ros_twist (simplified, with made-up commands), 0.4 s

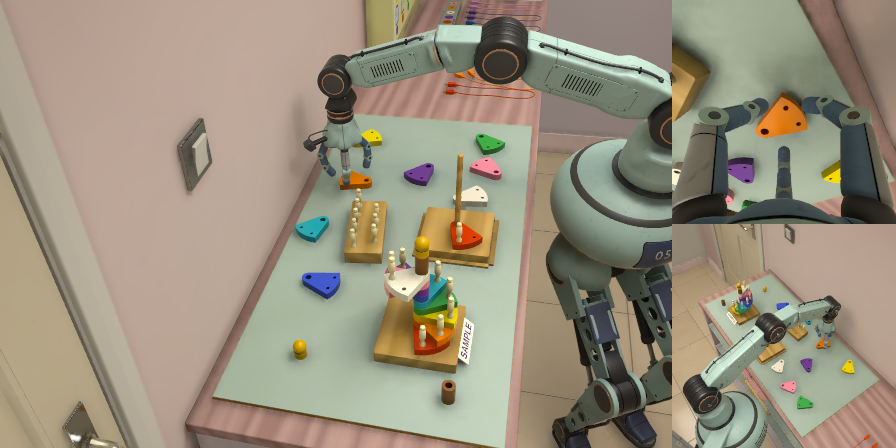R -402 -589 48, 0 0 -100, -97 24 0, 67, tips 0 -29 146, 27 16 146, -55 32 146. Base. Camera 905 -1017 978, -75 23 -62, 34 94 -7

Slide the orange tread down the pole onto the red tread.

twist: {linear: {x: 0.001, y: 0.002, z: -0.045}, angular: {x: 0.00, y: 0.00, z: 0.00}}
gripper: {position: 0.066}
thumb: {thumb_x: 0.000, thumb_y: 0.000, thumb_z: 0.000}
index: {index_x: 0.000, index_y: 0.000, index_z: 0.000}
middle: {middle_x: 0.000, middle_y: 0.000, middle_z: 0.000}
cmd_vel: {linear: {x: 0.000, y: 0.000}, angular: {z: 0.000}}
